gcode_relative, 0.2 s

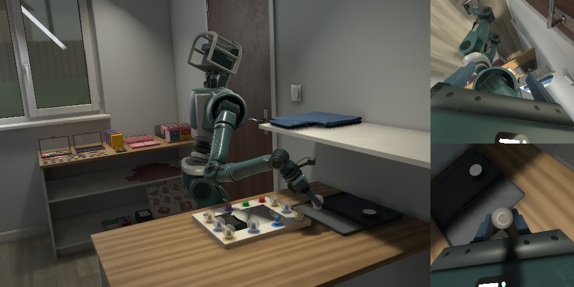R 283 -664 105, 62 -16 -77, -23 -97 1, 42. L 101 362 417, 14 -57 -81, 84 -37 40, 110. Base. Camera -255 -1894 618, 14 97 -21, 99 -15 -6

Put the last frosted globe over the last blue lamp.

T1 G91 G1 X-54.9 Y6.8 Z1.1 A0.0 B0.0 C0.0 S30.4
